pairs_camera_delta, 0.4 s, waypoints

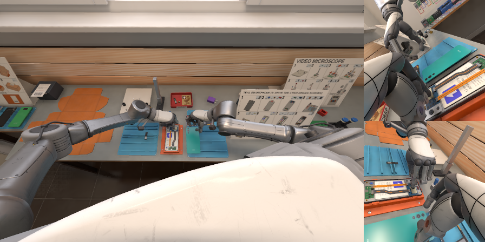R 63 40 743, -17 65 74, -76 -56 32, 15, tips 16 29 123, 18 72 124, 7 47 80, -11 44 71. L -52 37 790, 30 47 83, -95 15 26, 0, tips 23 -48 87, 19 -51 134, 6 -47 80, -11 -44 71. Base. Head -18 60. Camera 744, 0 -50 -87

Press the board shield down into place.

R: position x=-1 y=+0 z=+0 rotation rx=+0.0 ry=+0.0 rz=+0.0 grip=-1 thumb thumb_x=+0 thumb_y=-1 thumb_z=+0 index index_x=+0 index_y=+0 index_z=+0 middle middle_x=+0 middle_y=+0 middle_z=-1 ring ring_x=+0 ring_y=+0 ring_z=-1 | L: position x=-1 y=+3 z=+4 thumb thumb_x=+0 thumb_y=+0 thumb_z=+0 index index_x=+0 index_y=-1 index_z=+0 middle middle_x=+0 middle_y=+0 middle_z=+0 ring ring_x=+0 ring_y=+0 ring_z=+0 | base forward=+0 left=+0 turn_left=+0.0 | head pan=+0.1 tilt=+0.0
